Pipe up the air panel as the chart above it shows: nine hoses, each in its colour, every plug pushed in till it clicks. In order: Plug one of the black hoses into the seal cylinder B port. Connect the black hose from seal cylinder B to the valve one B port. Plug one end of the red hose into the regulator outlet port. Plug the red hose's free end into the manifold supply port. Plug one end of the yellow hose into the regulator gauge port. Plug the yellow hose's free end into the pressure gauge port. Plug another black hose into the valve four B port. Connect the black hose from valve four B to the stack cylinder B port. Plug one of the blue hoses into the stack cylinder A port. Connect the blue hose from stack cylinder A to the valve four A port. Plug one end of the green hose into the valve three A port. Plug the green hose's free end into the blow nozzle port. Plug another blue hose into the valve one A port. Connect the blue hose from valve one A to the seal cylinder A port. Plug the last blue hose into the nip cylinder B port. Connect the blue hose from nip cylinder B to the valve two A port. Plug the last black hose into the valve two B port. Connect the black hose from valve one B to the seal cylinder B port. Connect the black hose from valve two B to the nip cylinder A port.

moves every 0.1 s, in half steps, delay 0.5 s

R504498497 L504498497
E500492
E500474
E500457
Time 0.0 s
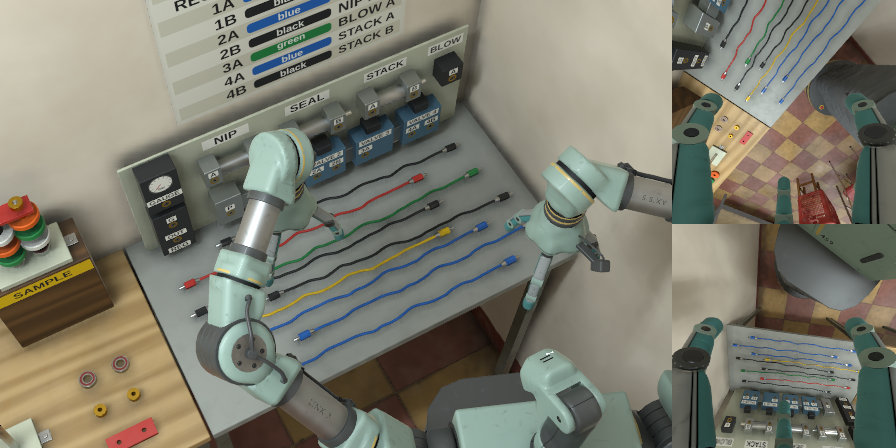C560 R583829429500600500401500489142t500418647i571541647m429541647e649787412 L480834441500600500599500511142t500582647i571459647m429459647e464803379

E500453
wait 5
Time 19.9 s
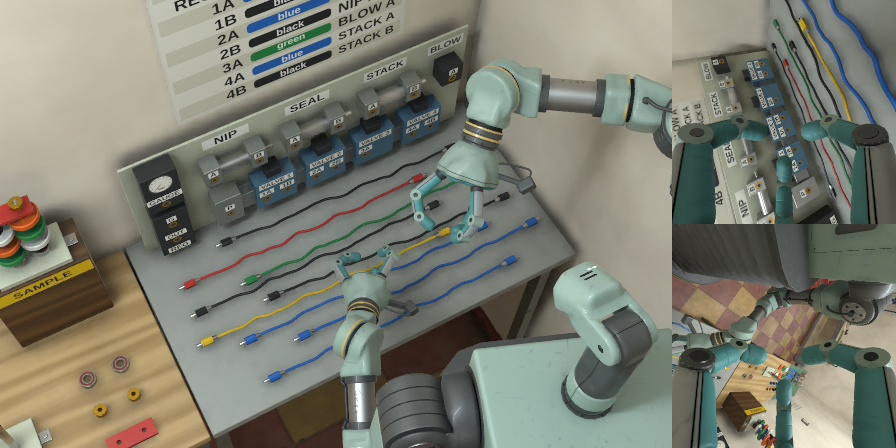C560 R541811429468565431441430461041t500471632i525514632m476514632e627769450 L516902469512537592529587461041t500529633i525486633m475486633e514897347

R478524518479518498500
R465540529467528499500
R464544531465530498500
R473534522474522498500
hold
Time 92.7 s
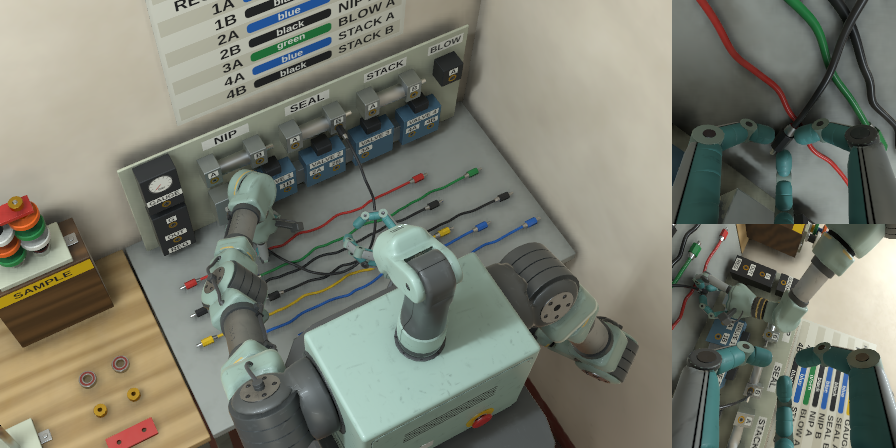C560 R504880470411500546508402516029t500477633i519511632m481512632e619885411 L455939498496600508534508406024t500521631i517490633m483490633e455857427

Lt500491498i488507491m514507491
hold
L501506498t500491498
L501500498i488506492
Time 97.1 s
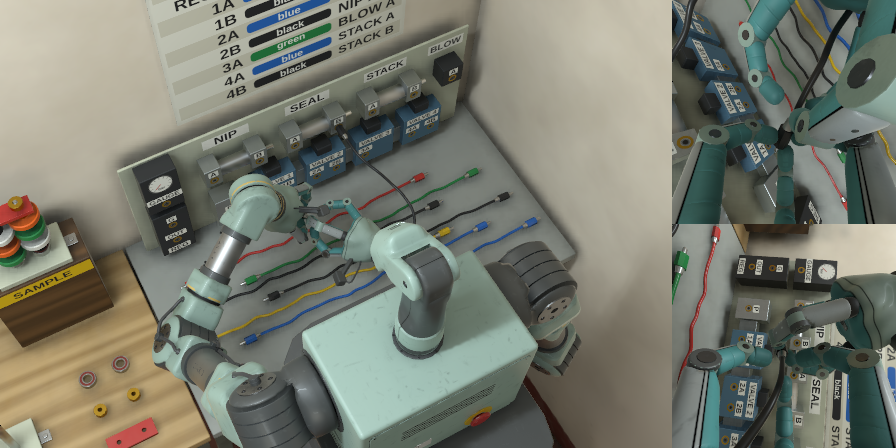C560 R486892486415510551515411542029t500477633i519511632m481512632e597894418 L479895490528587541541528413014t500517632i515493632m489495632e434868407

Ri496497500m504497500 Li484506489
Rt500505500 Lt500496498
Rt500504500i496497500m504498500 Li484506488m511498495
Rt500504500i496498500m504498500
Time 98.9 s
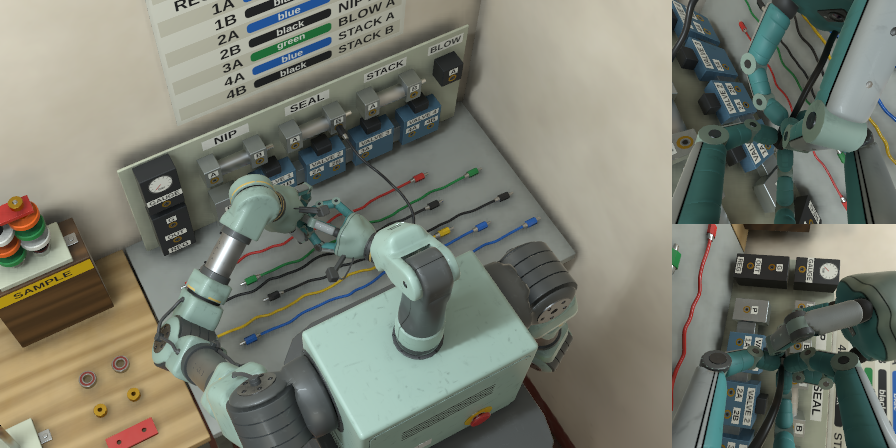C560 R483892487415510551514410542005t500487632i507504632m491506632e593894420 L479895490528587541541528413014t500516632i515493632m489495632e434868407

Li482506487
hold
Lt500498499i490503494m505500498
Lt500501500i499500500m501500500
Lt500502500i501499500m499499500
Lt500503500i502499500m498498500
Lt500504500i503498500m497498500
Lt500508500i507496500m491494500
Lt500514502i509494500m488492500
Lt500514503i507495500
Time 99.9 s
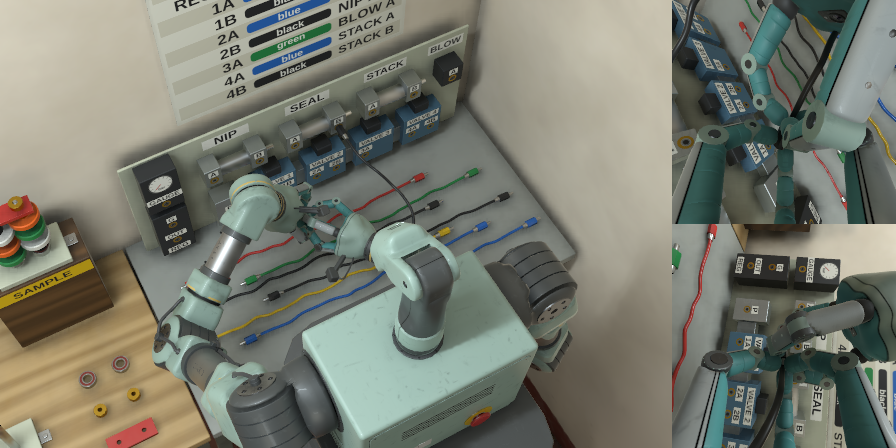C560 R483892488415510551514410542005t500488632i507505632m491506632e593894420 L479894490528587541541528413015t500517632i515493633m488495632e434868407

Rt500513491i485491486m517490486 Lt500512502m494496501
Rt500515490i483490484m518489484 Li501499500m498498501
Rt500516488i481489482m520488481 Lt500504500
Rt500517487i480488480m521487479 Lt500501500
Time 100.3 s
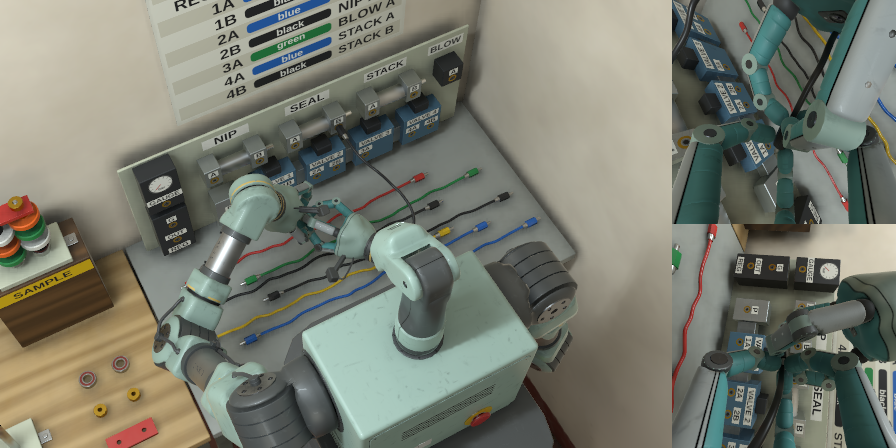C560 R483892487415510551514410542005t500488633i507505632m491506632e593894420 L479894490528587541541528413023t500521632i518491633m485493632e434868407

hold
L502496496t500499500
Lt500498500
Lt500497500
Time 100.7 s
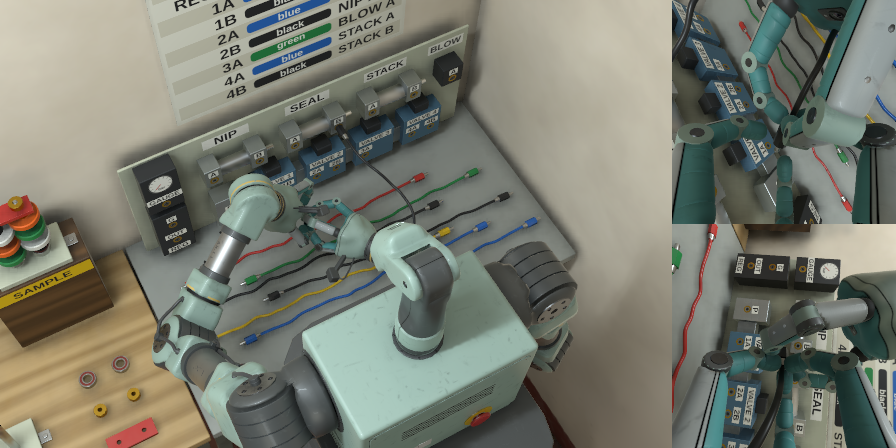C560 R483892487415510551514410542005t500488633i507505632m491506633e593894420 L479894490528587541541528413045t500534633i525486633m475486632e434868407

L500492496t500497500
L496482491t500497500
L491466484t500497500
Rt500514490i484490485m518489485 L483450473
Rt500512491i485491487m516490486 L472446463504498502500t500498500
L460454452511494506500
L449478443519490510500
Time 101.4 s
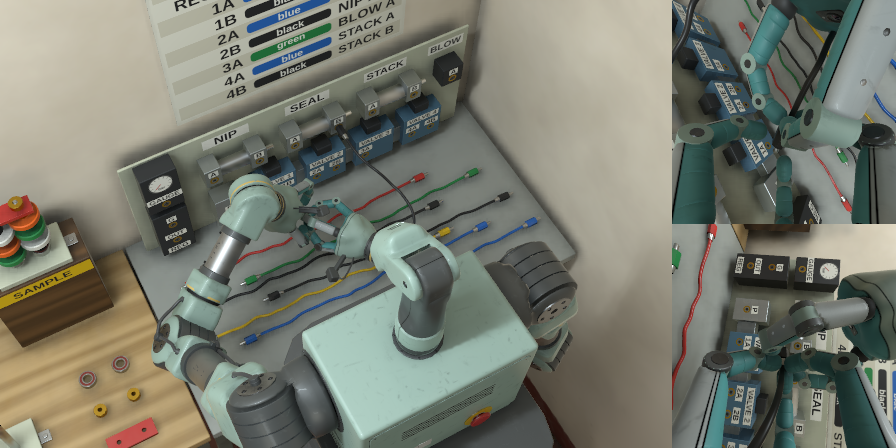C560 R483892488414510551514410542005t500488633i507505632m491506633e593894420 L479894490528587541541528413044t500532632i525486633m475486633e434868407

L439506436529484513500e471546401
L432530432536480517500e484566373
L427542429540478519500e495574352
L424548430541478522500
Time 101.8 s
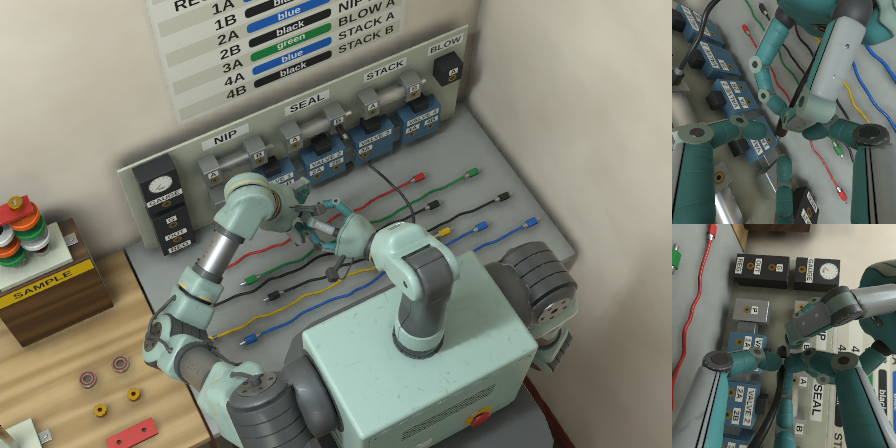C560 R483892487414510551514411542005t500488633i507505632m491506633e593894420 L478889488528587541541528413042t500530632i525486633m475486633e429865406

L422550429542478523500
L422550429542478523500
L424550430542476523500
L425548433542476523500
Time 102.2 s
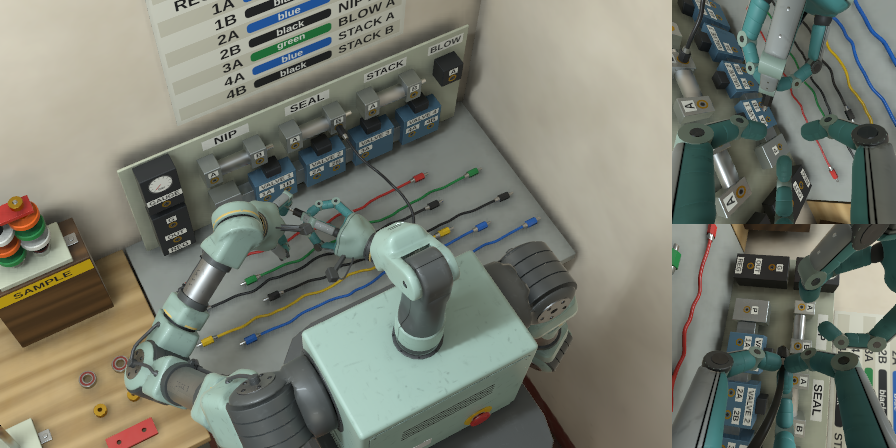C560 R483892487414510551514410542005t500488633i507505632m491506633e593894420 L468887478519582555545542421041t500529632i525486633m475486633e423870393

L429546437540478523500
L441540446534482521500
L455530458527486517500
L472518472
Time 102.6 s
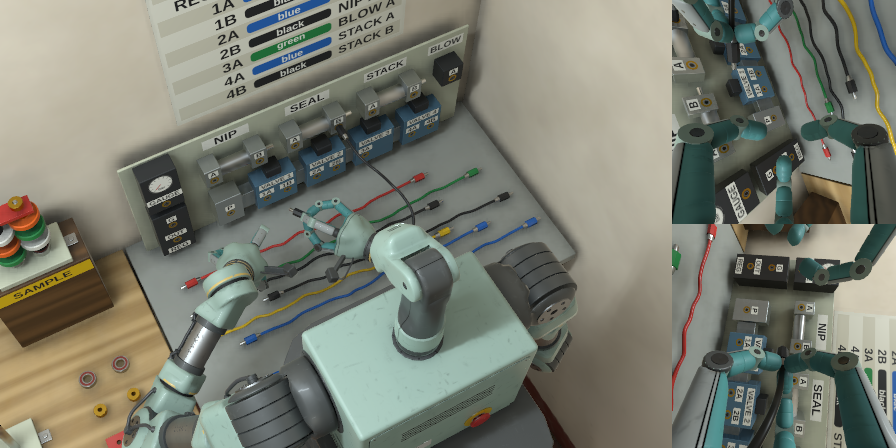C560 R483892487414510551514410542005t500488633i507505632m491506633e593894420 L455895468502568573547564439041t500529632i525486633m475486633e424880366

L485508485511496506500
hold
hold
hold
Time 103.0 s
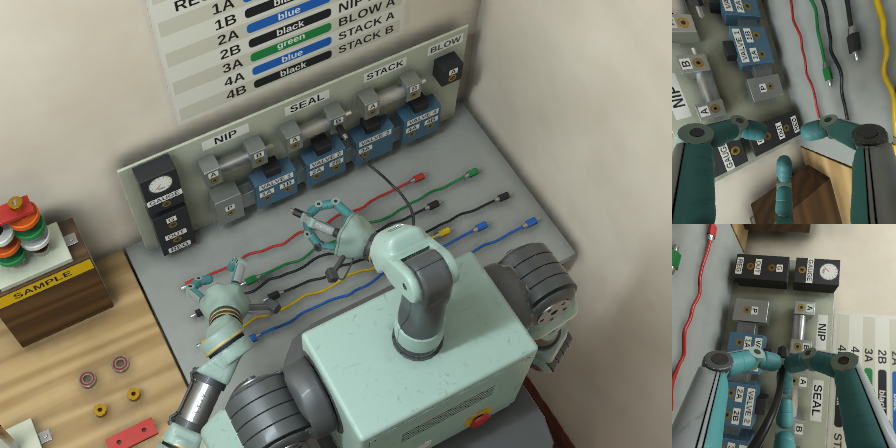C560 R483892487415510551514410542005t500488633i507505632m491506633e593894420 L442902458485550585545580461041t500529632i525486633m475486633e428883342

hold
hold
L504498497
L504498500
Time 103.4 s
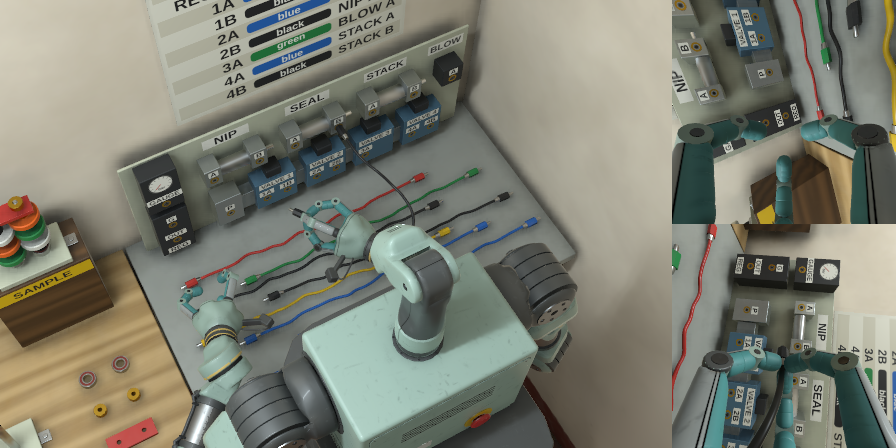C560 R483892487415510551514410542005t500488633i507505632m491506633e593894421 L438905454480543588543585469041t500529632i525486633m475486633e431883335

hold
L504498500
hold
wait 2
B499504500
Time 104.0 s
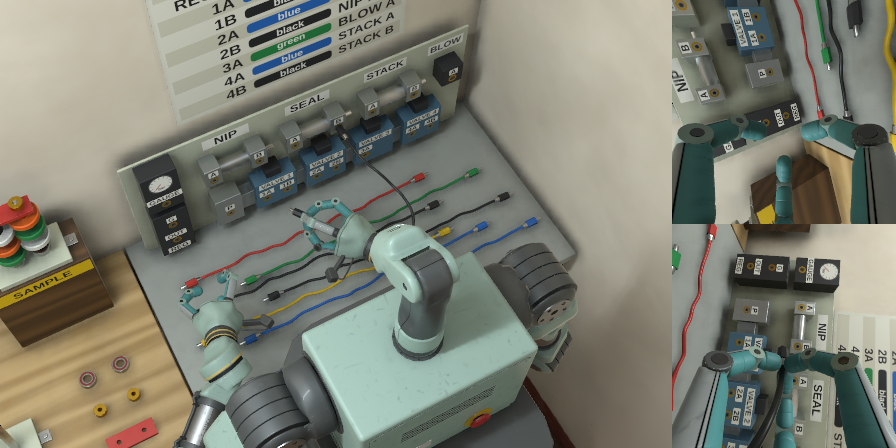C560 R483892487415510551514410542005t500488633i507505632m491506633e593894420 L438905454480542588543585469041t500529632i525486633m475486633e431883335

B496514500
B491529499
B487544499
B484553499
B484556499
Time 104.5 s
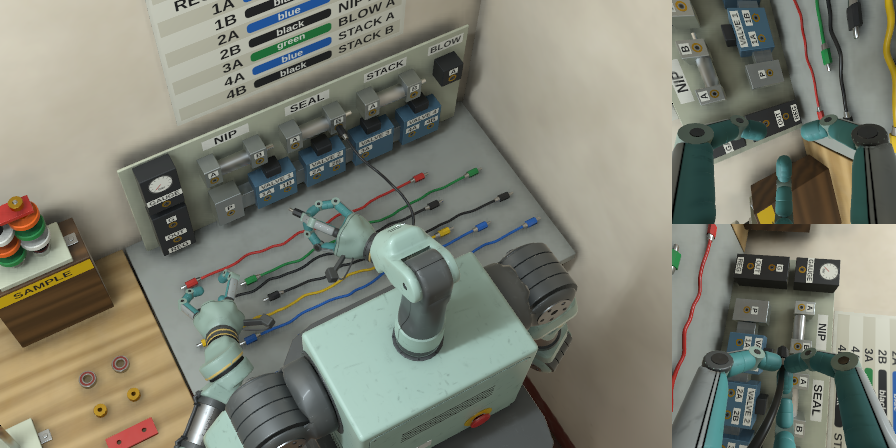C560 R483892487415510551514410542005t500488633i507505632m491506633e593894420 L439905455480542588543585469041t500529632i525486633m475486633e432884335

B485552499
B488542499
B492527500
B496511500
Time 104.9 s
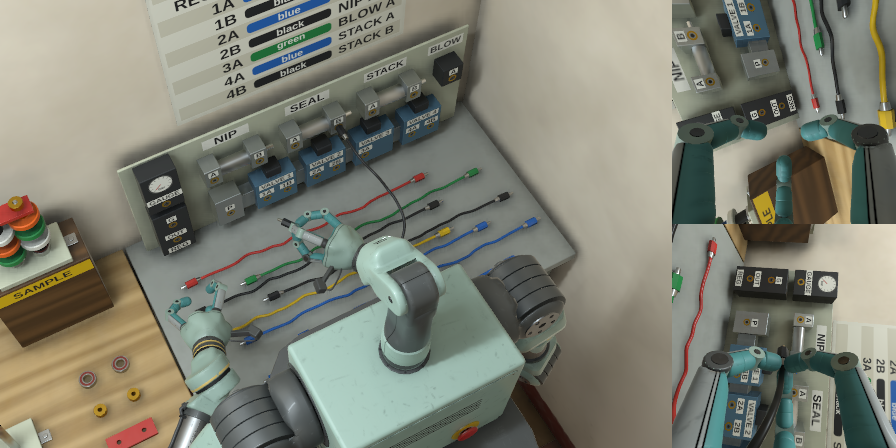C560 R475892479415510551515411542005t500488633i507505632m491506633e586895413 L431905447480543588542585468041t500529632i525486633m475486633e424883328

hold
hold
hold
hold
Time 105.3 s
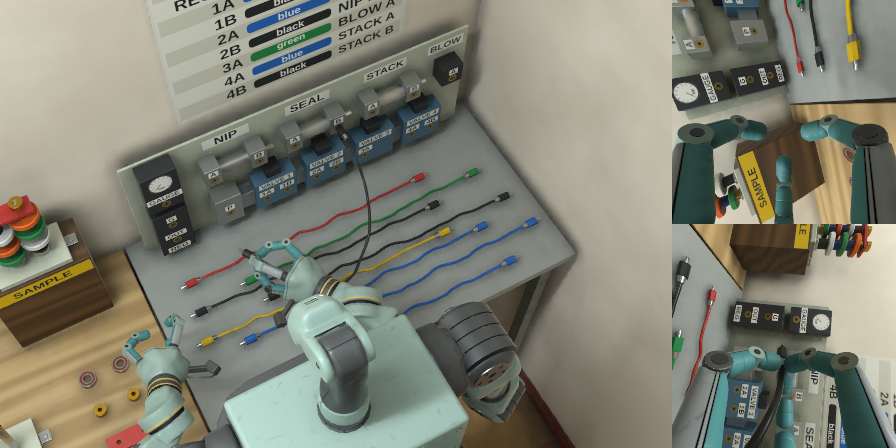C560 R459892464415510551514410542005t500488633i507505632m491506633e570894398 L415905432481542589543585469041t500529632i525486633m475486633e409884314

hold
hold
hold
hold
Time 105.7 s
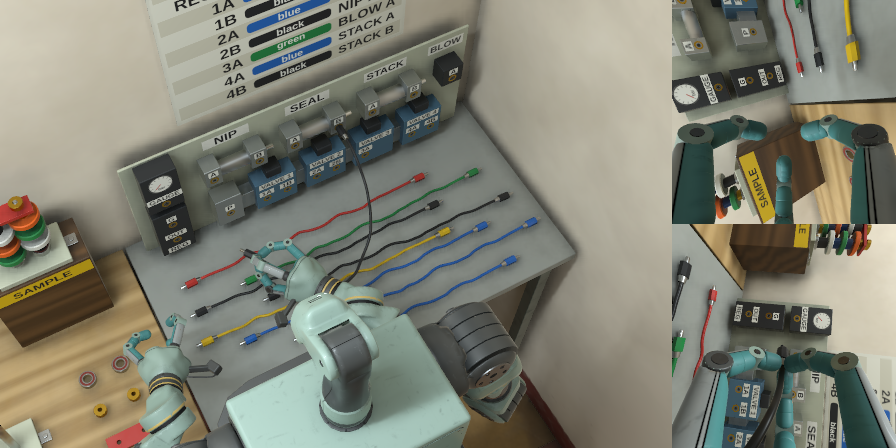C560 R460892465415510551515411542005t500488633i507505632m491506633e569894397 L416905432481543588542585468041t500529632i525486633m475486633e407884312

R505500503
R511504510499504502500
R517514520498510504500
R529528540496520507500
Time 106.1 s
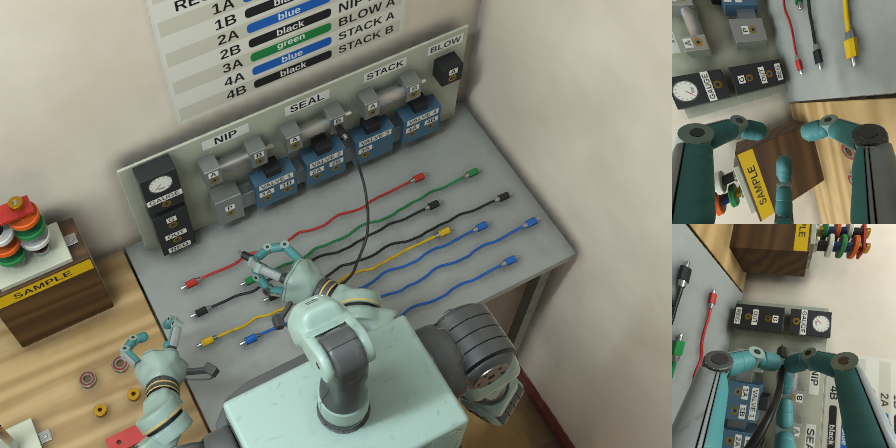C560 R459892463415510551514410542005t500488633i507505632m491506633e568894396 L414905430481542589543585469041t500529632i525486633m475486633e407884311

R539544559495528509500
R553558580493536512500
R561568593493540514500
R567572601492544516500
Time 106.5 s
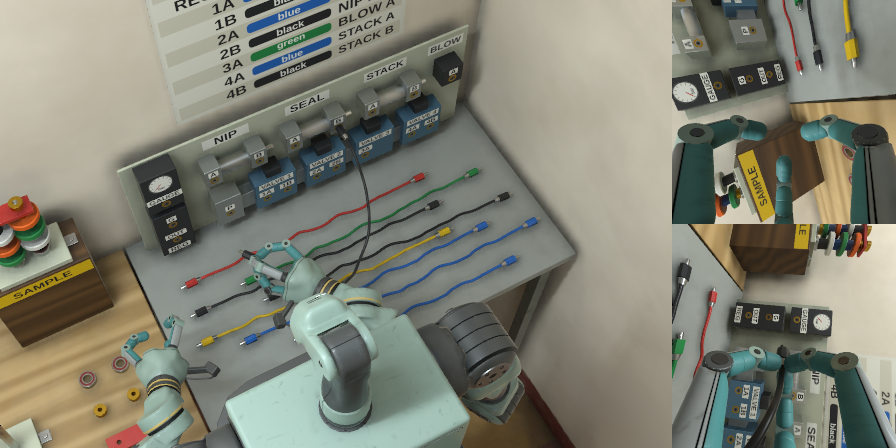C560 R459892464415510551515411542005t500488633i507505632m491506633e568894396 L415905431481542588542585469041t500529632i525486633m475486633e407884311

R567574605492546516500t500513491i484490486m517489485
R563572603492544516500t500515489i483489484m519488483
R556570600493542514500t500516487i481488481m521487480
R540560596493536512500t500517487i480488480m522487479
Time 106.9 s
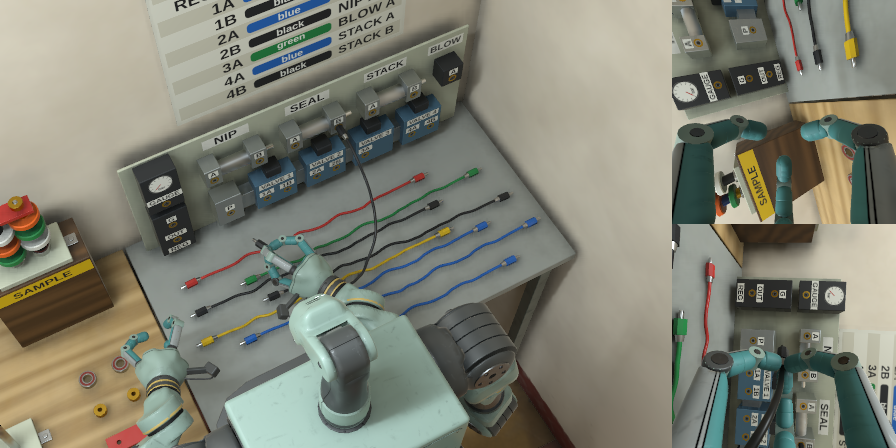C560 R466900474423507564526413541005t500488633i507505632m491506633e565896391 L415905431481542588543585469041t500529632i525486633m475486633e407884311

R523550589495528509500
R503536581496518507500
R490526567
R485516551497504501500
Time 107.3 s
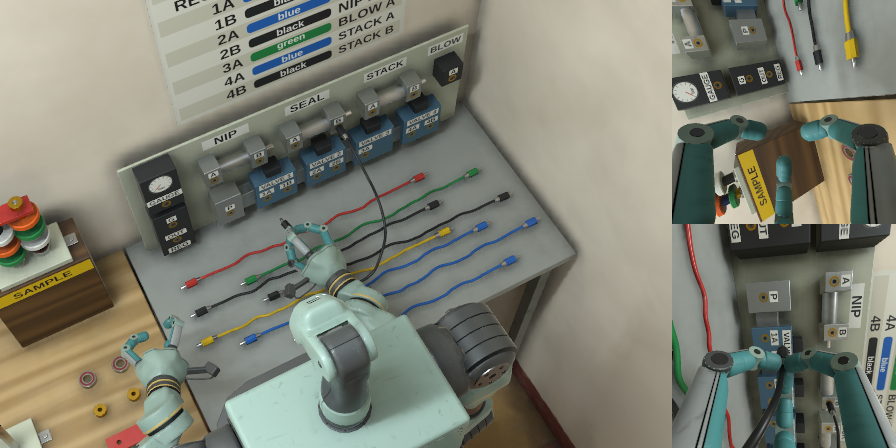C560 R477912492440504580543418537005t500488633i507505633m491506633e554898388 L415905431481542588543585469041t500529632i525486633m475486633e407884311

R487508534t500514490i483490485m518489484
R492502519t500513491i485491487m516489486
hold
hold
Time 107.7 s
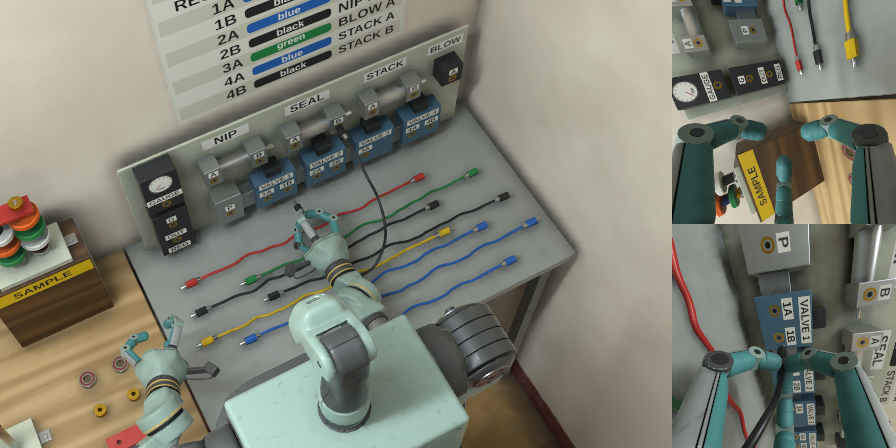C560 R480920506452504588553421532005t500488633i508505633m491506633e543897395 L415905431481542588543585469041t500529632i525486633m475486633e407884311

hold
R500498500
R498496504498502499500
R494496506495506497500
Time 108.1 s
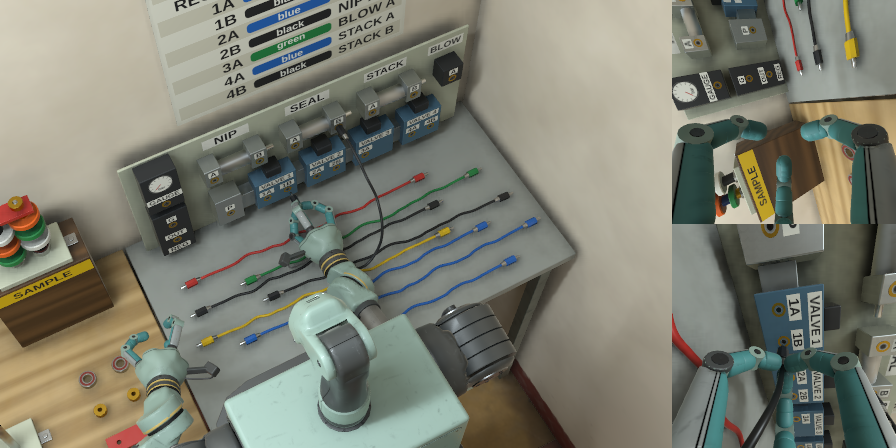C560 R478922512453504588553421532005t500488633i507505633m491506633e538895402 L415905431481542588543585469041t500529632i525486633m475486633e407884311

R494496508
R494496508
R495496509
R497496510
R497496510
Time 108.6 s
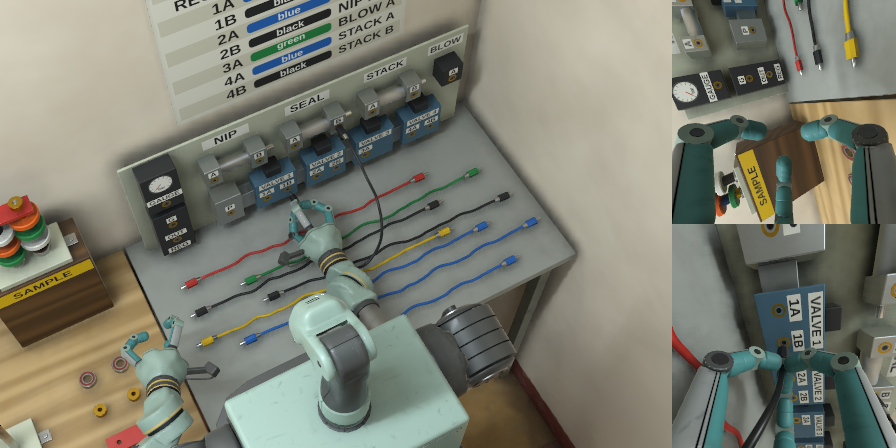C560 R478922513454505588553421532005t500488633i507505633m491506633e538895403 L415905431481542588543585469041t500529632i525486633m475486633e407884311

R503496499t500515489i483490484m518488483
hold
hold
hold
